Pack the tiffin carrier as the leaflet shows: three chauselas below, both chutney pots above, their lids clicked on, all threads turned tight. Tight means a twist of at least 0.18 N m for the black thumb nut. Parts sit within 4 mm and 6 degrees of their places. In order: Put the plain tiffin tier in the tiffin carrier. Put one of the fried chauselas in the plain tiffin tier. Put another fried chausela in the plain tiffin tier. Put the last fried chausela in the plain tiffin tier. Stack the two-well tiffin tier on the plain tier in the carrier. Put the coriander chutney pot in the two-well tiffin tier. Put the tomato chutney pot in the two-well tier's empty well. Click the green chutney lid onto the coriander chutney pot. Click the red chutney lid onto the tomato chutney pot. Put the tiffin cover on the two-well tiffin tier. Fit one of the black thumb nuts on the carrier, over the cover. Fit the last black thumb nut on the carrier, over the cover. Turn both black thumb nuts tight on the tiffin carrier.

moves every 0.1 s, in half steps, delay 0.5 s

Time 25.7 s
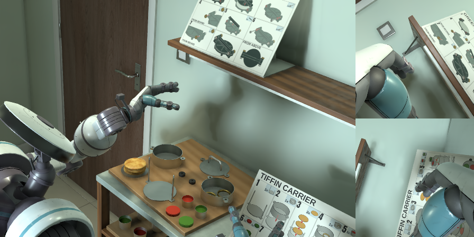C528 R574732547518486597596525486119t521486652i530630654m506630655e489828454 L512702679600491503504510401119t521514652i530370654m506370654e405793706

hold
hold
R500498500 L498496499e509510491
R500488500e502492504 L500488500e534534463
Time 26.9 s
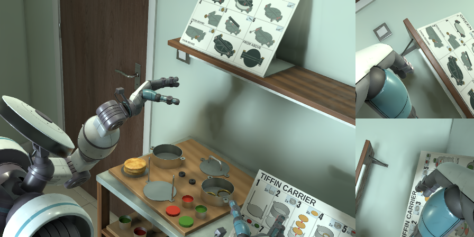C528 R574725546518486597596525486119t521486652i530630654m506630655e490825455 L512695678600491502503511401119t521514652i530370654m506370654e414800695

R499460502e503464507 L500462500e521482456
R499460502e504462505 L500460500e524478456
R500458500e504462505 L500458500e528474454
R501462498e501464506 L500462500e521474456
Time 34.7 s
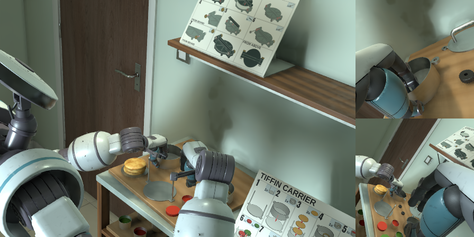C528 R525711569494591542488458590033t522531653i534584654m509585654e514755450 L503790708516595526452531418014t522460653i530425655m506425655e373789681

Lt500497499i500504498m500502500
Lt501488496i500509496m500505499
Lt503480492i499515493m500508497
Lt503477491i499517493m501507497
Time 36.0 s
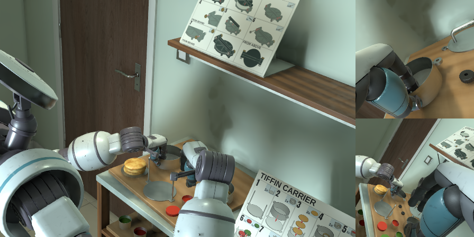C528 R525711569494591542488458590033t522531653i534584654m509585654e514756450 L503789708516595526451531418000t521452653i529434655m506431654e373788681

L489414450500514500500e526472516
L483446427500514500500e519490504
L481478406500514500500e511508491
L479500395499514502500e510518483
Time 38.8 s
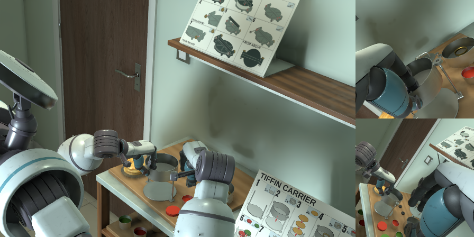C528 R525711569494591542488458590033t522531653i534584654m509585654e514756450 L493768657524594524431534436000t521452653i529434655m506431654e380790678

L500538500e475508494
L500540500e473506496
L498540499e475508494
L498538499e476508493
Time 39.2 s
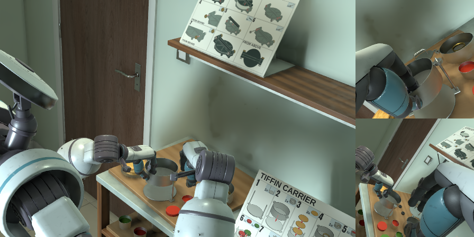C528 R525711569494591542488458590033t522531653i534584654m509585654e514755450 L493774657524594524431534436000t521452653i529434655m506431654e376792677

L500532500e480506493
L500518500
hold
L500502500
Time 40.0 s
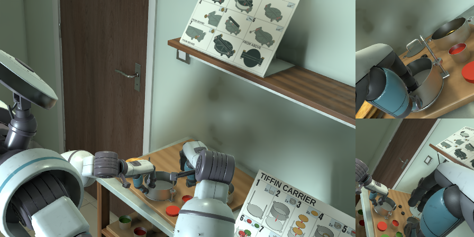C528 R525711569494591542488458590033t522531653i534584654m509585654e514755450 L493789657524594524431534436000t521452653i529434655m506431654e367795674

hold
Lt500501500m500499500
Li500500499
L500500500t500503500i500497500m500497500
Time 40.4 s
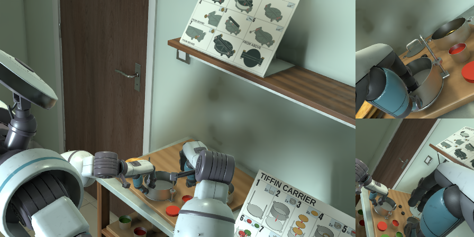C528 R525711569494591542488458590033t522531653i534584654m509585654e514755450 L493789657524594524431534436000t521453653i529434655m506431654e367795674

Lt500507500i500490500m500493500
Lt500512500i500487500m500491500
Lt500508500i500491500
Lt500503500i501496500
hold
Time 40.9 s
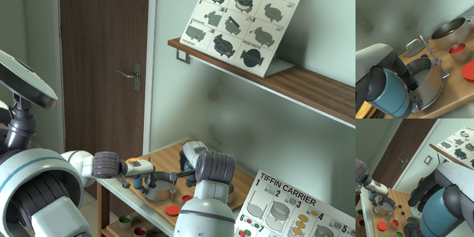C528 R525711569494591542488458590033t522531653i534584654m509585654e514756450 L493789657524594524431534436004t521455653i529432655m506429655e367795674

hold
hold
hold
L500498500
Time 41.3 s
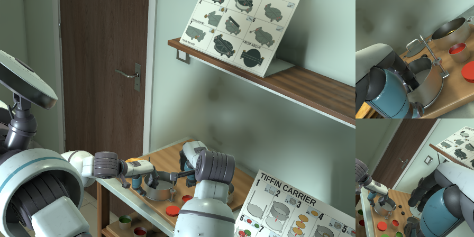C528 R525711569494591542488458590033t522531653i534584654m509585654e514755450 L493789657524594524431534436024t521465653i529420655m506420655e367795674

L500496500
L498484499
L495472497
L495468494
L496472495
L497484498
hold
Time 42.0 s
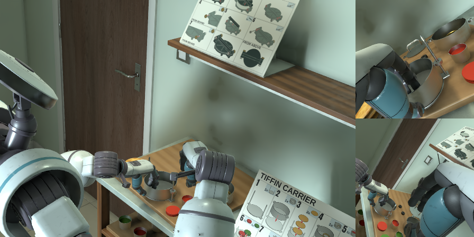C528 R525711569494591542488458590033t522531653i534584654m509585654e514755450 L493788657524594524431534436024t521464653i530420655m506420655e367795674

hold
hold
Lt500502501i499498501m500501499
Lt500512503i498486503m501509493
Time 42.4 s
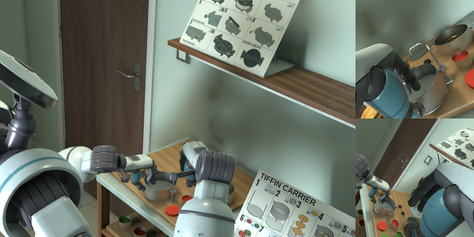C528 R525711569494591542488458590033t522531653i534584654m509585654e514755450 L492782656524594524431534436024t521464653i530420655m506420655e370794675

Lt500529502i496472502m502522472
Lt501537500i494460498m502524453
Lt501535496i494470496m503514451
Lt501523496i496480496m501502471
Lt500512497m500500487
Lm500500496
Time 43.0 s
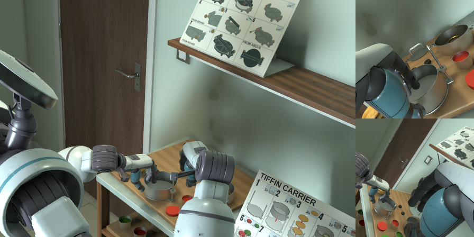C528 R525711569494591542488458590033t522531653i534584654m509585654e514755450 L492782656524594524431534436033t521472655i529410657m506426649e371794675

hold
Lt500497501i500504501m500500499
L497488510496500502500t500491502i499510502
L492470529494500505500t500491501i499510501e504478525
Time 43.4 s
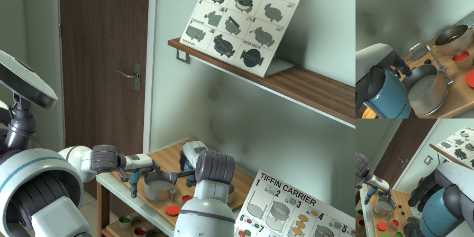C528 R525711569494591542488458590033t522531653i534584654m509585654e514755450 L491782656524594524431534436082t522511652i522373653m508445596e371794675

L487452550493502507500i500507500
L483438566489504509500t500496500i500503500
L476440579485504511500t500499500i500502500
L474454589485504511500t500494501i500506501m500500498
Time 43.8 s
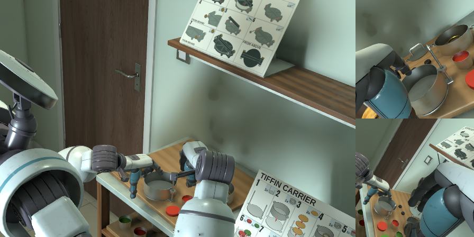C528 R525711569494591542488458590033t522531653i534584654m509585654e514755450 L491782656524594524431534436082t521512652i522374654m508446593e371794675

L472476595486504512500t500498500i500501500m500500499e463458542
L469496598486504512500i500499500
L471514600487502511500m500500501
L473526596487502511500
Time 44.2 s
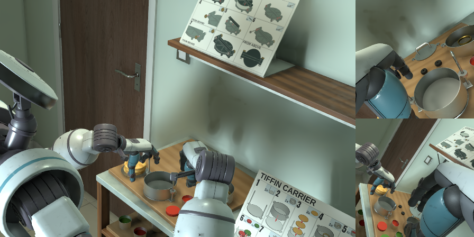C528 R525711569494591542488458590033t522531653i534584654m509585654e513756450 L488771667518597517428525435068t522503653i522383654m509446593e371788682

L478536573490502507500i500499500
L488542541495502504500
L496534517
hold
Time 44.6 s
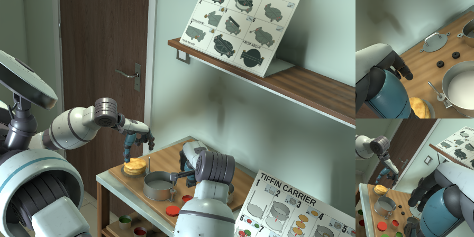C528 R525711569494591542488458590033t522531653i534584654m509585654e514756450 L481767688509599506425511435065t522501653i521384655m509446592e364779691

hold
hold
L500504500
L500520497
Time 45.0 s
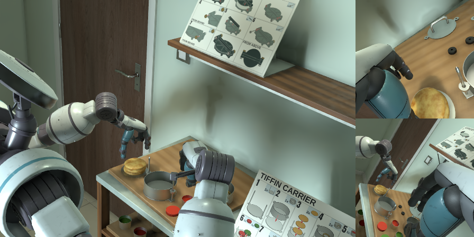C528 R525711569494591542488458590033t522531653i534584654m509585654e514756450 L477775701504600499423503436066t522501653i521383655m509446593e355777692

L500536497498498499500
L500542500
L500540500
L500534500
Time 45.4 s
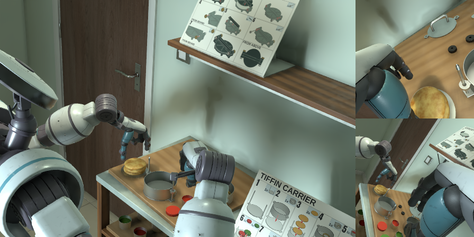C528 R525711569494591542488458590033t522531653i534584654m509585654e514756450 L477776701505600499423503436066t522501653i521383655m509446593e353777692

L500530500
L500516500
hold
hold
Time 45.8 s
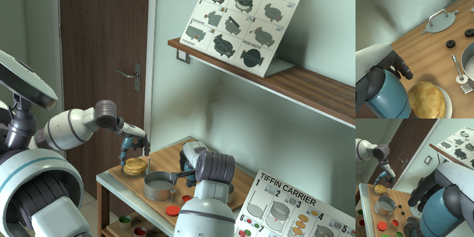C528 R525711569494591542488458590033t522531653i534584654m509585654e514756450 L477783701505600499424503435066t522501653i521383655m509446593e351780689

L500500500t500499500i500502500
Lt500495500i500505500
Lt500492500i500508500
Lt500490500i500510500
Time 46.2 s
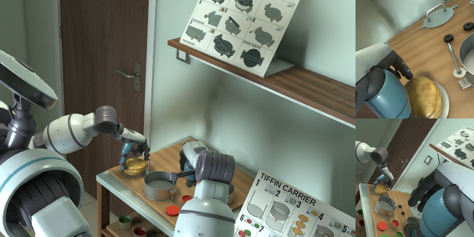C528 R525711569494591542488458590033t522531653i534584654m509585654e514756450 L477788701505600499424503435066t522501653i521383655m509446593e349782687

Lt499499500i500502500
Lt499496501i500504501m500500497
Lt500492501i501508501m500501496
hold
Lt501492500m500500496
Lm500500496
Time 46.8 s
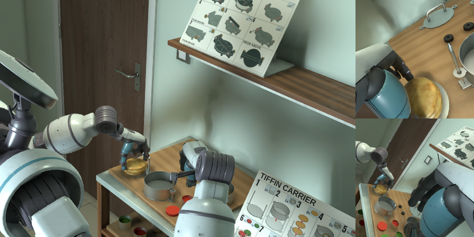C528 R525711569494591542488458590033t522531653i534584654m509585654e514755450 L477788701505600499424503435057t522495653i521389655m509446593e349782687

Li500508500m500500496
Lt500492500i500509500m500500496
hold
Lt500491500i501509500m500500496
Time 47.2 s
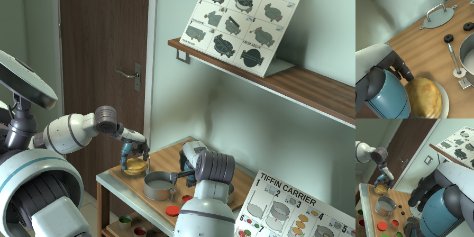C528 R525711569494591542488458590033t522531653i534584654m509585654e514755450 L477788701505600499424503435055t521494654i522391655m509446589e349782687

hold
Lt500491500i501509500m500499497
hold
L500496500
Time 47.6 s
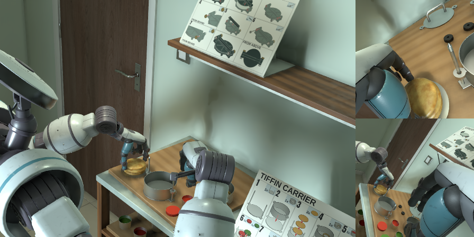C528 R525711569494591542488458590033t522531653i534584654m509585654e514755450 L477788701505600499424503435053t522493654i521392655m509446584e349782687

L501478498t500490500i500509500m500499499
L502456497
L506436495e530476524
L510424490500500503500i501509500
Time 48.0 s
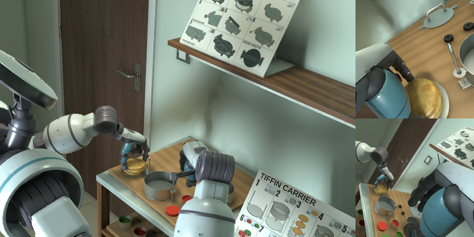C528 R525711569494591542488458590033t522531653i534584654m509585654e514755450 L477788701505600499424503435052t522492654i522393655m509446580e349782687

L518416478
L526416467
L541434448502502501500t501491500i501509500
L553456432
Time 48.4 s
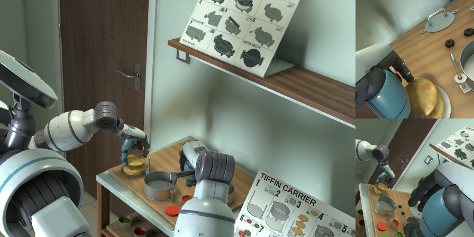C528 R525711569494591542488458590033t522531653i534584654m509585654e514755450 L478782700505600499424503435050t521490654i521394655m509444579e351781689

L560480425500500503500
L564496423500500503500
L562516424
L555532429502502501500
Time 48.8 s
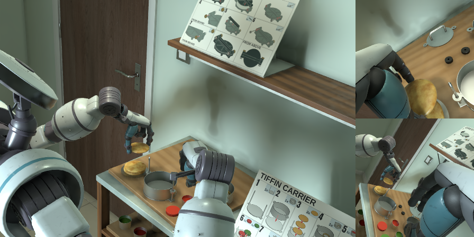C528 R525711569494591542488458590033t522531653i534584654m509585654e514755450 L482764695504600499424503435049t521490654i521395655m509444579e363775694

L543556447e527522472
L528572464e497526476
L514570480500500500500t500493500i500507500
L506552492i500506500
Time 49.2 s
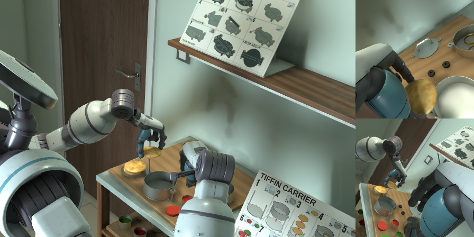C528 R525711569494591542488458590033t522531653i534584654m509585654e514755450 L495761678503600500423502436048t522489654i522396655m509444579e384775691

L501528498t500494500
Lt500495500i501505500m500500501
hold
Lm500500502
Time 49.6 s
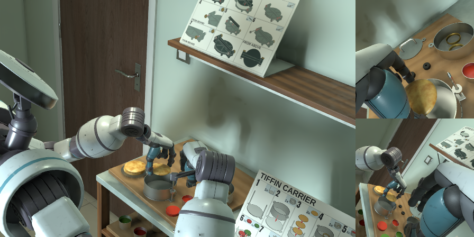C528 R525711569494591542488458590033t522531653i534584654m509585654e514755450 L504774668502600501423502436047t522488654i522396655m509444579e391780685

L500502500i500504500
L503516502501498498500
L505528503
L503532502500498500500
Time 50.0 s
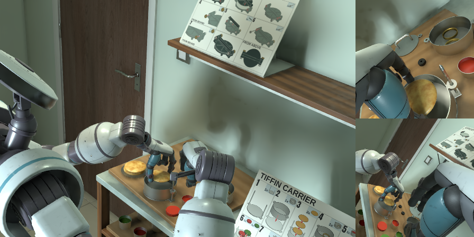C528 R525711569494591542488458590033t522531653i534584654m509585654e514755450 L504779667502600501423502436047t522488654i521396655m509444579e389783683

L501526498
L501516498
L500504500t500496500
Lt500499500i500501500
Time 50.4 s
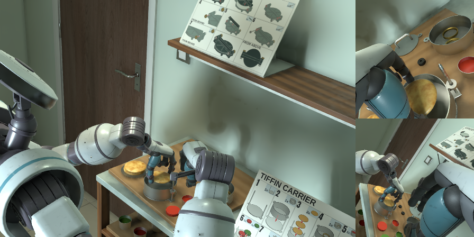C528 R525711569494591542488458590033t522531653i534584654m509585654e514755450 L504781667502600501423503436048t522488654i521396655m509444581e388783683

Lt500501500i500499500
hold
Lt500501500i500499500
Lt500501500
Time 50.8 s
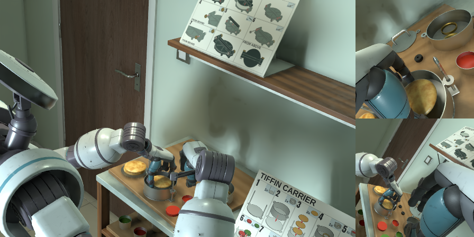C528 R525711569494591542488458590033t522531653i534584654m509585654e514755450 L505786667502600501424502435048t522488654i521396655m509444581e386786681

hold
hold
L500498500
L500492500
L500486500
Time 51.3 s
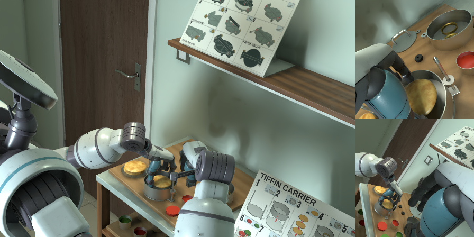C528 R525711569494591542488458590033t522531653i534584654m509585654e514755450 L505785667502600501424503435050t522490654i521394655m509444581e386785681

L500482500
L500478500
L497474500
L496474499t500502500i500498500
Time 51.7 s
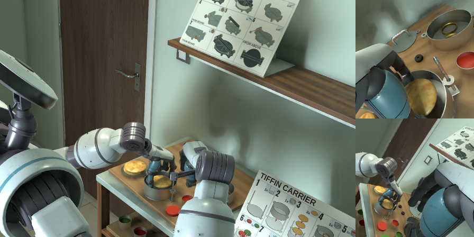C528 R525711569494591542488458590033t522531653i534584654m509585654e514755450 L505785668502600501424503435051t522491654i521394655m509444581e386785682

L497478500t500506500i500493500m500501504
L499482502t500511500i501488500m500501507
Lt499508500i500492500m500501509
L500498500t499503500m500500507
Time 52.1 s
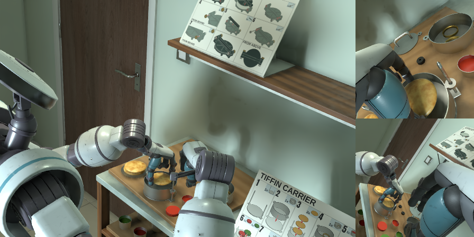C528 R525711569494591542488458590033t522531653i534584654m509585654e514755450 L505782667503600501424503435052t522491654i521394655m509444581e388784682

Li500501500m500500505
hold
hold
hold
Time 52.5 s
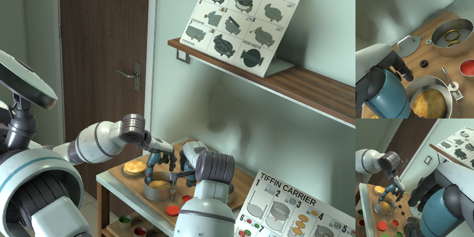C528 R525711569494591542488458590033t522531653i534584654m509585654e514755450 L504777668503600501424503435061t522497654i521386655m509445585e390783683

L519506504504500498500t500506500i500494500
L542514510507500493500t500509499i500491499e510496500
L563522515511500488500
L571526518513500485500
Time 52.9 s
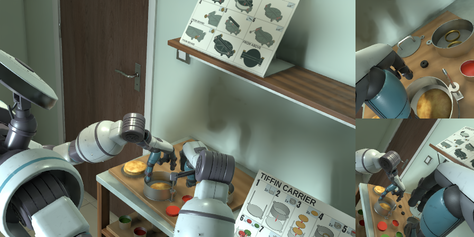C528 R525711569494591542488458590033t522531653i534584654m509585654e514755450 L504776668502600501424503435065t521501654i521384655m509446592e390783683

L554532514511502488500
L530534506506502492500
L512532504503500495500
L502528501
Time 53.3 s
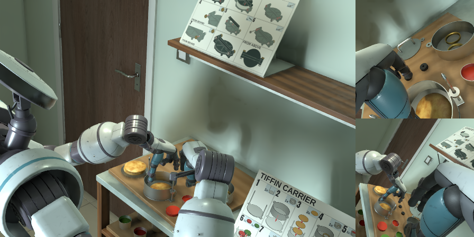C528 R525711569494591542488458590033t522531653i534584654m509585654e514755450 L509778669504600504424506435074t521506654i521378655m509446593e391782683

L497518505
L494506508
L493504510
L494502508
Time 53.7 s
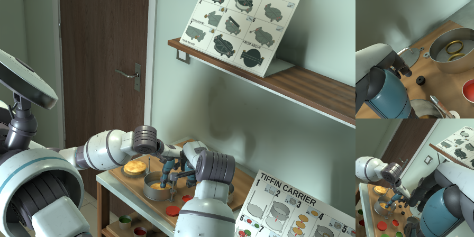C528 R525711569494591542488458590033t522531653i534584654m509585654e514755450 L520784672512599511424516437078t521509653i521375654m509446593e393784681

L497502505
L499498502
L500484500
L498468499t500496501i500504501e509486511
